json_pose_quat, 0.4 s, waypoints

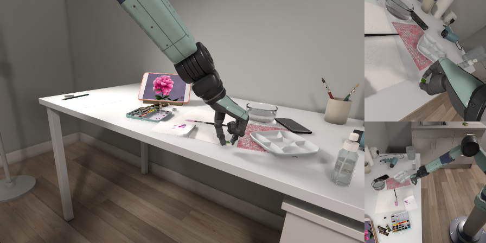R 624 324 770, 0 0 -100, 100 3 0, 3, tips 15 34 124, 16 60 125, 6 44 69, -10 40 61, -21 39 55. Camera 390 -219 1019, 18 93 -33, 98 -17 4
{"arm": {"position": [0.624, 0.324, 0.770], "rotation": [0.000, -0.695, -0.719, -0.001], "gripper": 0.003, "thumb": [0.015, 0.034, 0.124], "index": [0.016, 0.060, 0.125], "middle": [0.006, 0.044, 0.069], "ring": [-0.010, 0.040, 0.061], "little": [-0.021, 0.039, 0.055]}}

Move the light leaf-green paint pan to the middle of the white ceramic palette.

{"arm": {"position": [0.629, 0.324, 0.793], "rotation": [0.000, -0.694, -0.719, -0.001], "gripper": 0.000, "thumb": [0.017, 0.046, 0.121], "index": [0.017, 0.050, 0.122], "middle": [0.006, 0.044, 0.066], "ring": [-0.010, 0.041, 0.058], "little": [-0.021, 0.040, 0.052]}}
